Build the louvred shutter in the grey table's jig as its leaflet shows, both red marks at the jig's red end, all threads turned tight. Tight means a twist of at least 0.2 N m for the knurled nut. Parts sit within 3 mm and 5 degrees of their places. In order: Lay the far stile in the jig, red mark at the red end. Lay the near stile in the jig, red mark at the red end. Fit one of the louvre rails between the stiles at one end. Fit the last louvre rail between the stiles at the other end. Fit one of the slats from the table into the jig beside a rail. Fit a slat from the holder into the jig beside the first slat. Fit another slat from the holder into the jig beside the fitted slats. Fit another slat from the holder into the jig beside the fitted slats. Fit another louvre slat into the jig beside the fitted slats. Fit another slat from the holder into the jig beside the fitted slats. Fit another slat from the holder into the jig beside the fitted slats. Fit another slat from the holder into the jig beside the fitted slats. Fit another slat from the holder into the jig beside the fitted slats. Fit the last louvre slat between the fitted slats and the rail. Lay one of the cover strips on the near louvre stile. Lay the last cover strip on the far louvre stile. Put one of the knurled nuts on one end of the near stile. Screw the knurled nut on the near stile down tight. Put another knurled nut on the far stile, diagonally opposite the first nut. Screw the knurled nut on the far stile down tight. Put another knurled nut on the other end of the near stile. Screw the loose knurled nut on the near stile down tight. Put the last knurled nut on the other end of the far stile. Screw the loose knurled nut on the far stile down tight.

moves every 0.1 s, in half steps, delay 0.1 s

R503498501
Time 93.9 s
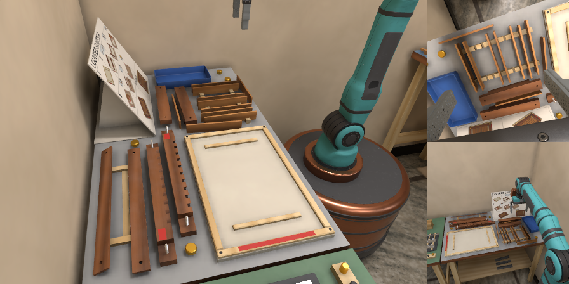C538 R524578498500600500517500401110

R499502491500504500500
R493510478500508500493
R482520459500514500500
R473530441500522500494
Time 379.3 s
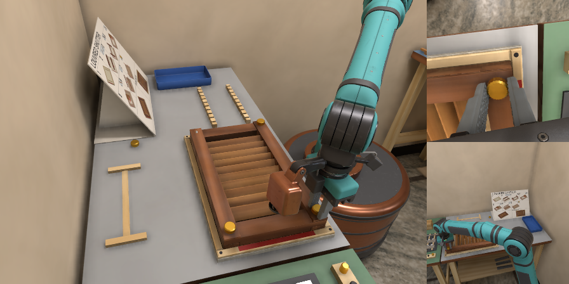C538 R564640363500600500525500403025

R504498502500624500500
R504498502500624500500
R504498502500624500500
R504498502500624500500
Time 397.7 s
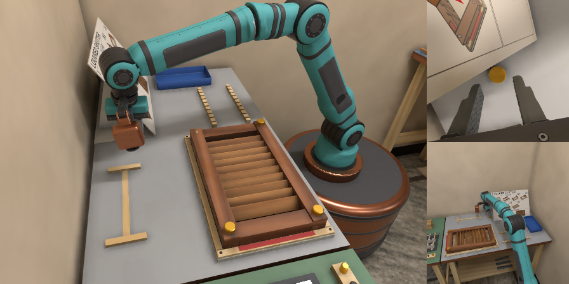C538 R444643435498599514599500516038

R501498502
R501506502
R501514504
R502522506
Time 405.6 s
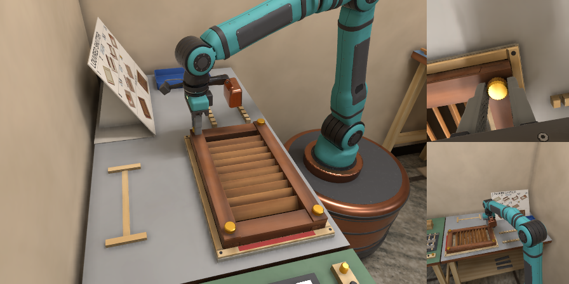C538 R492640437501600500472500596024

R501498502501556502500
R501498502500596500500
R501498502500618500500
R501498502500624500500
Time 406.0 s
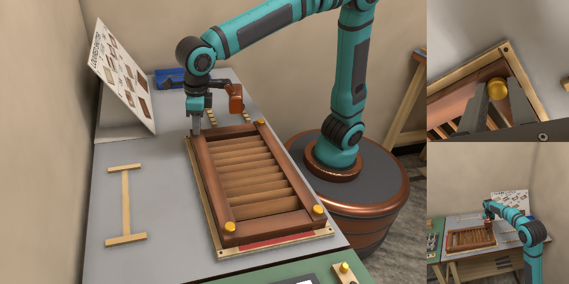C538 R492640437500600500513500599024

R501498502500624500500
R502498503500624500500
R502498503500624500500
R502498503500624500500
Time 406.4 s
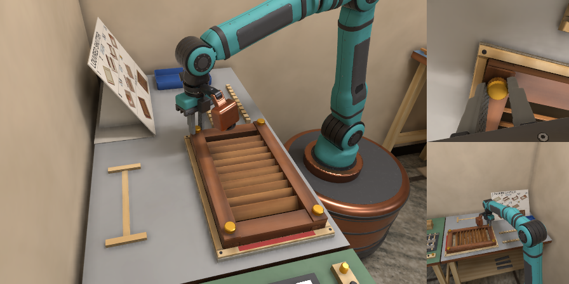C538 R492640437500600500581500559024

R502498503500624500500
R502498503500626500500
R502498503500626500500
R502498503500624500500
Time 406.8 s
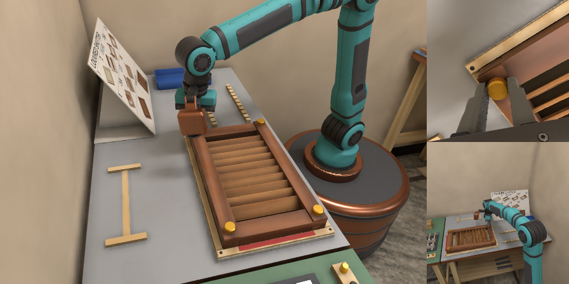C538 R492640437500600500598500481024

R502498503500624500500
R502498503500624500500
R502498503500626500500
R502498503500624500500
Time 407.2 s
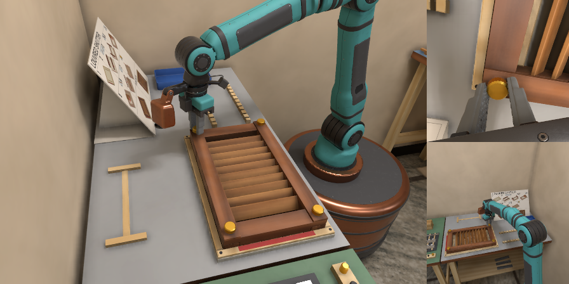C538 R492640437500600500553500415024

R502498503500624500500
R502498503500624500500
R502498503500626500500
R504498502500626500500
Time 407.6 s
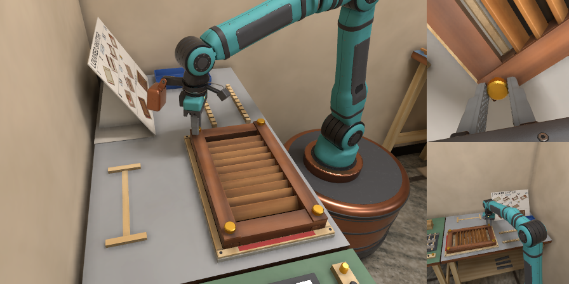C538 R492640437500600500475500403024

R504498502500624500500
R504498502500624500500
R501498502500624500500
R501498502500624500500
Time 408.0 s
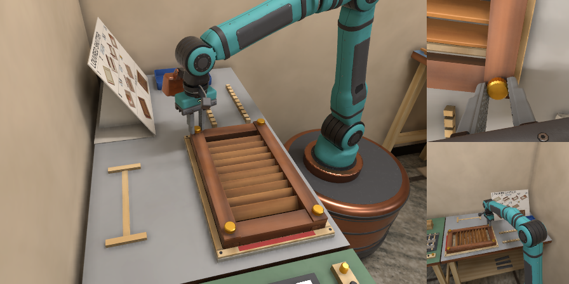C538 R492640437500600500412500453024

R501498502500624500500
R501498502500624500500
R501498502500626500500
R501498502500624500500
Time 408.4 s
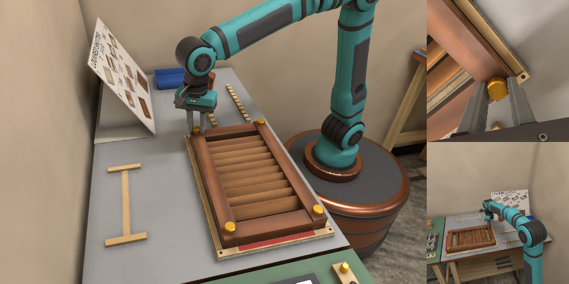C538 R492640437500600500405500532024

R501498502500596500500
R501498502500552500500
hold
hold
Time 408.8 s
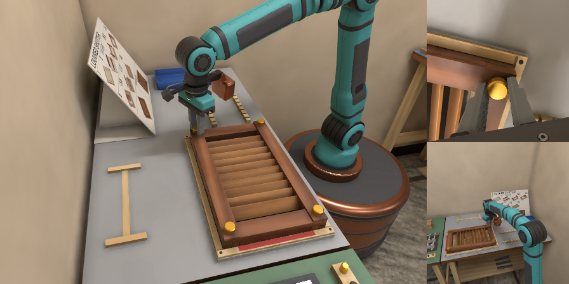C538 R492640437500600500434500575024

hold
R501498502500500500510
R501498502500500500507
hold
hold
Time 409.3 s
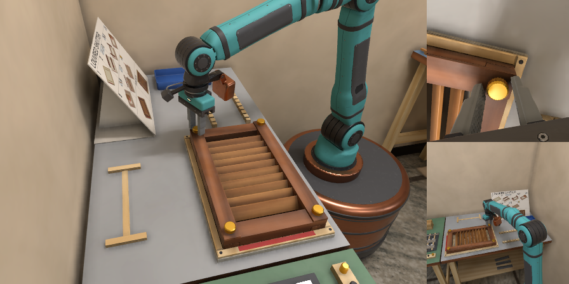C538 R492640437500600500435500576031

R501496502500490500500
R501496502500450500500
R501496502500408500500
R502498503500382500500
